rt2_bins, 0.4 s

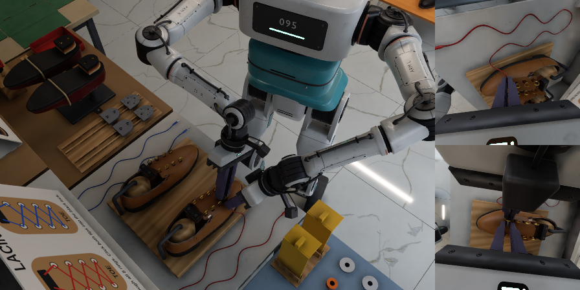R 527 -6 96, 37 -2 -93, 89 -27 36, 15. L 542 29 85, 17 -54 -82, 90 -27 36, 4. Base. Camera 967 264 1071, -48 -30 -82, -47 88 -4

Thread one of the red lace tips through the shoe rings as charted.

0 128 128 128 128 128 128 255 128 128 128 128 128 128 218 128 128 128
